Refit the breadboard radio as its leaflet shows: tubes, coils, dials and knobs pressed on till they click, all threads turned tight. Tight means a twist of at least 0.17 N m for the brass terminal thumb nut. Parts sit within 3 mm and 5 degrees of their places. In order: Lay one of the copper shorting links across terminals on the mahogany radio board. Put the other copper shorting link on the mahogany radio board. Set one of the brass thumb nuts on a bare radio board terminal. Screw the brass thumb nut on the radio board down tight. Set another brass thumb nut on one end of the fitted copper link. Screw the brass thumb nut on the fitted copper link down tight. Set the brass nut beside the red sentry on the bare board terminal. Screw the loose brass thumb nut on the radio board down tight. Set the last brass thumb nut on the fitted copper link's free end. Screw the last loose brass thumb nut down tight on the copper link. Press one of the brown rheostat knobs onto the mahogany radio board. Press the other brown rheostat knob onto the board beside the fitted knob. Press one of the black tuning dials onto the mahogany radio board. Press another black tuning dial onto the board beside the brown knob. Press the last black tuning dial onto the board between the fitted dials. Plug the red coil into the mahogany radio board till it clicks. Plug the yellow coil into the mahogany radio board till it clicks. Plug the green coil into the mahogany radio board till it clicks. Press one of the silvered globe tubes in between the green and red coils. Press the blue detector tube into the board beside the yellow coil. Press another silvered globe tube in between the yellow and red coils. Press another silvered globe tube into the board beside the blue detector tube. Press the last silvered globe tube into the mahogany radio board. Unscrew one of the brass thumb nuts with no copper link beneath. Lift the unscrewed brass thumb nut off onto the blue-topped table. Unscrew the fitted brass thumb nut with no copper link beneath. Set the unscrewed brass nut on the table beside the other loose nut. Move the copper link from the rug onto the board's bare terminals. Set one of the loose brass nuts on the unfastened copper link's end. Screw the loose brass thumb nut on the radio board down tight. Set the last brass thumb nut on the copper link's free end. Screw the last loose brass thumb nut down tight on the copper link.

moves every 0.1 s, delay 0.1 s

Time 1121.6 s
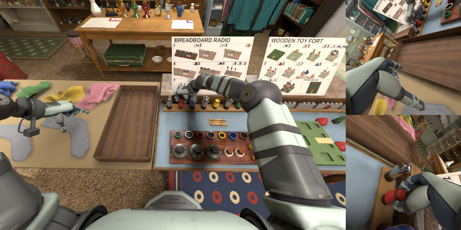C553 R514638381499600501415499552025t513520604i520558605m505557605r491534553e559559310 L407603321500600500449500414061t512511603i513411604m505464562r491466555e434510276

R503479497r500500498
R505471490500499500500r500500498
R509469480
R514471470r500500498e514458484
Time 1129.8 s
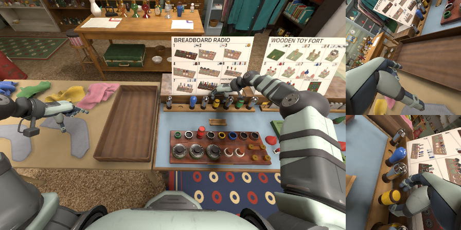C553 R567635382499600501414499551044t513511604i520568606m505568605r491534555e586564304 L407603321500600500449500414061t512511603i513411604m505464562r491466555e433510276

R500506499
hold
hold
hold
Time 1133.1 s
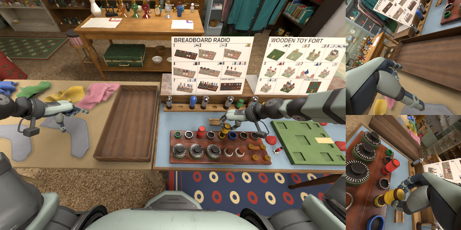C553 R563626331498600500414498551024t513520604i520558605m505556605r491536547e599525277 L407603321500600500449500414061t512511603i513411604m505464562r491466555e433510276

R501505500501500500500
R501509500502500500500
R501510499
R501509499
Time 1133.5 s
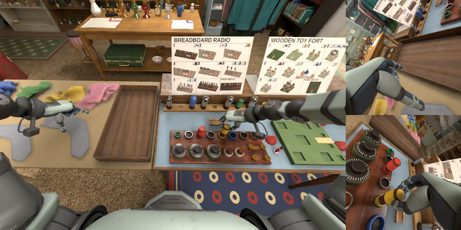C553 R563628331498600502414498551024t513520604i520558605m505556605r491536547e599526278 L407603321500600500449500414061t512511603i513411604m505464562r491466555e433510276

R501507499
R501506499e499502504
Re499501503
hold
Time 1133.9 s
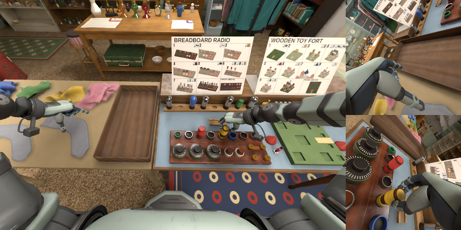C553 R563631331498600502414498552024t513520604i520558605m505556605r491536547e600528279 L407603321500600500449500414061t512511603i513411604m505464562r491466555e433510276

R501501500
hold
hold
R501503499t501520494i498489497m500490496
R502506499t503532487i498482494m500484493
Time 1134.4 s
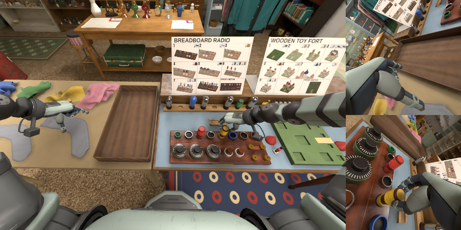C553 R563631331498600502414498552024t513520604i520558605m505556605r491536547e600529280 L407604321500600500449500414061t512511603i513411604m505464562r491466555e433510277

R502508499t504538482i497479493m500481491
R502508499t505539481i497478492m499480490
R503509497
R504512497
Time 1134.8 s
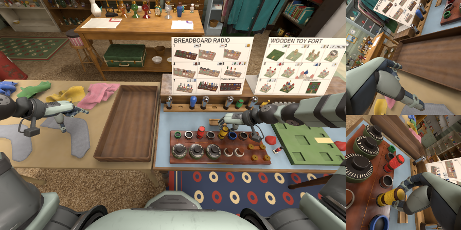C553 R564633332498600503414497551023t511521604i521557605m505556605r491536547e600530281 L407604321500600500449500414061t512511603i513411604m505464562r491466555e433510277

R505514498
R505516498
hold
R504513497
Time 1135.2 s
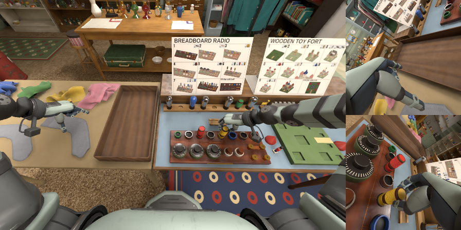C553 R564633332498600504414496551021t511522604i521557605m502554604r491536547e601531282 L407604321500600500449500414061t512511603i513411604m505464562r491466555e433511278

R503506498
R501499499
R501497500
R501497500
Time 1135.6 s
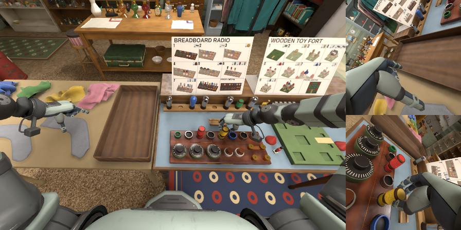C553 R564633331498600502414498552021t511521604i521557605m502554605r491536547e600530281 L407604321500600500449500414061t512511603i513411604m505464562r491466555e433510277

R501497499
R500497499
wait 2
R500498500t502521493i498489497m502491496
R500499500t500501500i500499500m500499500
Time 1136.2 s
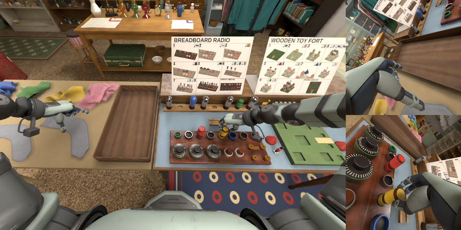C553 R564632331498600502414498552021t511522604i521558605m502554605r491536547e600529280 L407603321499600500449500414061t512511603i513411604m505464562r491466555e433510276

Rt500499500i500501500m500501500
R501498499m499501500
R503490501500503500500i500501500m500501500
R506483504500508500500t500501500i500502500m500502500
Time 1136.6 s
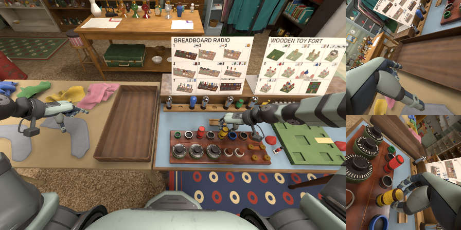C553 R564630332498600502415497553026t511518604i522559605m502555605r491536547e600528279 L407604321500600500449500414061t512511603i513411604m505464562r491466555e433510276

R514484515500520500500t500497500i500505500m500505500
R522491526499533500500t500493500i499508500m501509500r500499504
R528496535499542500500t501492500i499508500m502510500
R530497539500547500500i499505500r500499504
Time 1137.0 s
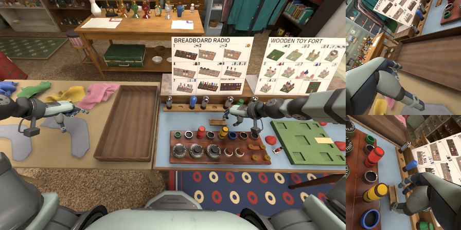C553 R570625340498600502438498578036t511515604i521565606m502562605r491535549e600526277 L407603321500600500449500414061t512511603i513411604m505464562r491466555e433510277

R530498539500548500500i499501500m502504500r500499504
R530497539500548500500r500499504e474500521
R530498539500547500500
R530499539500548500500r500500502
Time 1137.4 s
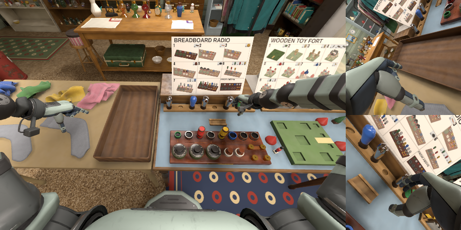C553 R582624357498600501503499600044t512511604i520568606m505567605r492534554e594525282 L407603321500600500449500414061t512511603i513411604m505464562r491466555e433510277

R530500540500548499500
R530501540500547499500
R527502535500543500500
R523503530500538500500
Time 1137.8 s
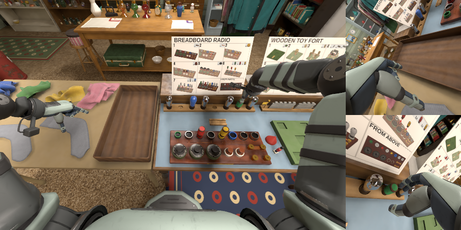C553 R595623373499600501565500576044t512510604i520568606m505567605r492534555e580532296 L407603321500600500449500414061t512511603i513411604m505464562r491466555e433510276

R516508520500527500500
R509512511500516500500
R505509504
R502504500501502499500
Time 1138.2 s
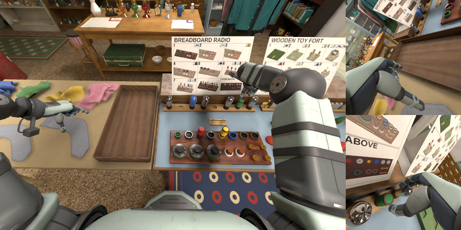C553 R602626381499600500587501549044t512510604i520568606m505567605r492534555e571548305 L407603321500600500449500414061t512511603i513411604m505464562r491466555e433510276

hold
hold
R501511498500499500500
R501522497499499500500
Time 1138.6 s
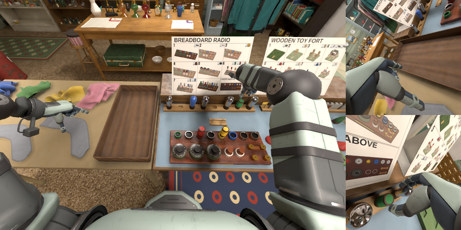C553 R602627382500600501587500549044t512510604i520568606m505567605r492534555e570549306 L407603321500600500449500414061t512511603i513411604m505464562r491466555e433510276

R501526497
R501523499
R501517499
R501511499
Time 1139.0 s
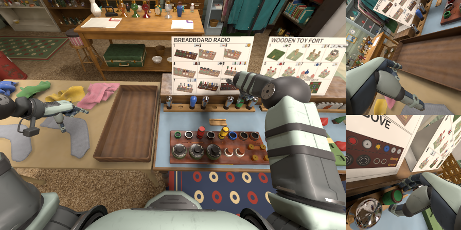C553 R602637381500600500587500549044t512510604i520568606m505567605r492534555e571555308 L407603321500600500449500414061t512511603i513411604m505464562r491466555e433510276

R501506499
hold
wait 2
Rt500504500i500497500m500497500
R501500499500501500500t500507500i500493500m500493500
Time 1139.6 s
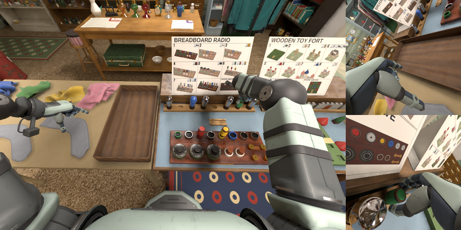C553 R602639381500600500587500549044t512511604i520568606m505567605r492534555e571557308 L407603321500600500449500414061t512511603i513411604m505464562r491466555e433510276

Rt500510500i500490500m500490500
Rt500511500i500489500m500489500
Rt500510500i500494500m500495500
Rt500500499i499498500m501500500
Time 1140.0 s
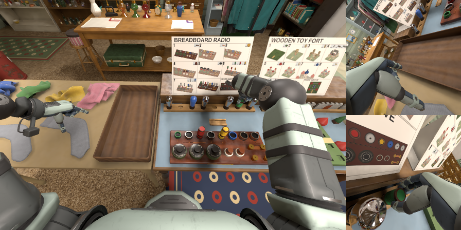C553 R602638381500600500587500549026t512519605i520558606m505558606r492534555e570557308 L407603321500600500449500414061t512511603i513411604m505464562r491466555e433510276

Rt501507498i499496498m500497498r500500499
Rt502513496i499492497m500494497r500500497
Rt502518495i499491497m500492497
R501498499t502517496m500493498
